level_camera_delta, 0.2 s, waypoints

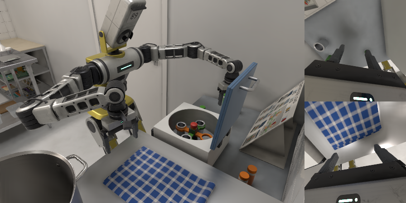R -126 497 556, 0 100 0, -75 0 -66, 110. L 391 570 941, -3 100 3, -96 -2 -27, 64. Base. Camera 714, -1 51 86, 100 3 0

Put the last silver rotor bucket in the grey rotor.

R501500500 L549517540491459494500 B500500500
